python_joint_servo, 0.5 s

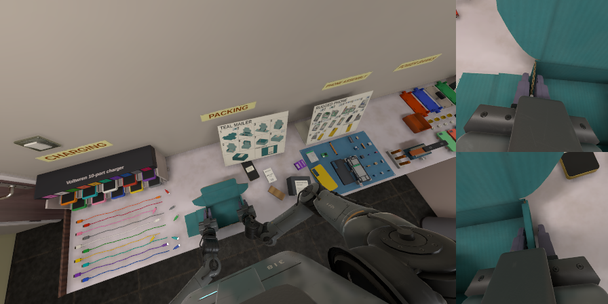R joints 20 21 -123 77 56 -62 74, 224 -118 876, 60 -8 -79, -5 -100 6, 24. L joints -16 18 -64 74 48 -10 30, 250 94 891, 77 -10 -63, -12 -99 1, 14. Torso joints 740. Base. Head -20 69. Camera 213 -19 1847, 34 -13 -93, -34 -94 0
right.servo_j([0.357, 0.358, -2.152, 1.344, 0.969, -1.087, 1.297])
right.gripper.move(0.024)
left.servo_j([-0.280, 0.312, -1.123, 1.298, 0.842, -0.170, 0.515])
left.gripper.move(0.014)
torso.move(0.740)
base.move(0.000, 0.000, 0.000)
head.move(-0.350, 1.200)

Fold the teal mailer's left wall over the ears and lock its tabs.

right.servo_j([0.342, 0.323, -2.189, 1.271, 1.024, -1.072, 1.294])
left.servo_j([-0.345, 0.438, -1.092, 1.707, 0.815, -0.628, 0.374])
left.gripper.move(0.030)
